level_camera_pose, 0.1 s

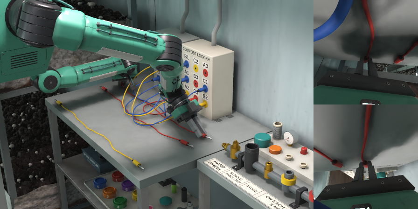R 135 917 1719, 52 71 -48, 68 0 73, 14. L -192 917 2241, -20 70 68, -96 0 -28, 13. Base. Camera 1800, -1 42 91, 100 3 0
R534729680552571452568500573014 L452729810480570568404500472013 B500500500

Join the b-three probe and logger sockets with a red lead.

R533722680557571459559500581000 L453721809488570570401500483000
